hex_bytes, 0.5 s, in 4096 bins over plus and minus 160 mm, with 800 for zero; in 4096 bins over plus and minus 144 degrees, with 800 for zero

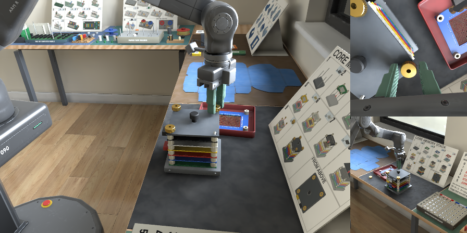R 95 360 667, 0 100 0, 64 0 77, 31. Base. Camera 1241, -2 50 86, 100 4 0

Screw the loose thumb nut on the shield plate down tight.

7FE7FA7FE7FF800471B70800800800
